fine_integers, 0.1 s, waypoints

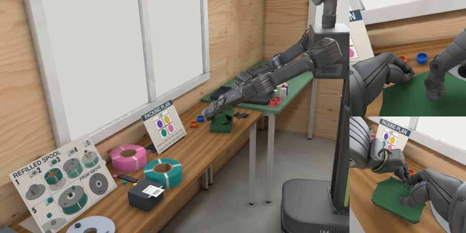R 559 5 116, -1 44 -90, 100 1 0, 28, tips 13 18 105, 20 59 106, 5 59 105, -8 34 55, -18 33 50. L 643 24 59, 1 -52 -85, -100 -1 0, 0, tips 14 -39 103, 21 -44 106, 6 -41 105, -8 -34 51, -18 -34 47. Base. Camera 306 1891 871, 27 -88 -38, -96 -26 -7
55855,477,11643,-19571,-19797,-4499,2813,1336,1825,10487,1957,5869,10558,520,5926,10485,-831,3409,5523,-1800,3293,5001,64278,2411,5890,19235,-18981,5468,0,1447,-3904,10286,2121,-4351,10563,588,-4148,10495,-830,-3434,5148,-1806,-3354,4663,0,0,0

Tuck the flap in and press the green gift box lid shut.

55637,531,10961,-20335,-21357,-6112,1338,1224,2240,10393,1955,5773,10556,514,5991,10547,-840,3345,5487,-1779,3303,5004,64162,2349,5595,19138,-19038,5402,0,1381,-4186,10148,1892,-3727,10318,529,-3807,10336,-835,-3442,5131,-1784,-3361,4666,-19,-72,7
